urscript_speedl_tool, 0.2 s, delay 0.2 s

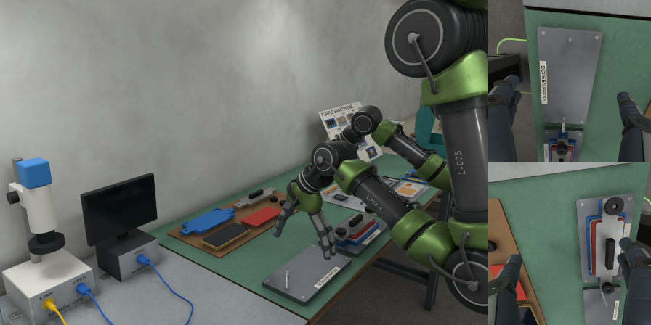R 298 444 1148, 0 100 0, 75 0 -66, 126, tips 0 -75 146, 12 74 147, -12 74 147. L 136 463 838, 0 100 0, -75 0 66, 126, tips 0 75 145, 12 -74 147, -12 -74 147. Base. Camera 569, 0 30 95, 100 1 0

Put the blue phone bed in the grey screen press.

speedl(in_tool([0.000, 0.002, -0.001, 0.00, 0.00, 0.00]), a=5) # right
rq_move(0) # right
set_thumb([0.000, 0.000, 0.000]) # right
set_index([0.000, 0.000, 0.000]) # right
set_middle([0.000, 0.000, 0.000]) # right
speedl(in_tool([-0.015, 0.147, 0.013, 0.00, 0.00, 0.00]), a=5) # left
rq_move(38) # left
set_thumb([0.000, -0.020, 0.000]) # left
set_index([0.000, 0.020, 0.002]) # left
set_middle([0.000, 0.020, 0.002]) # left
set_base([0.000, 0.000, 0.00])
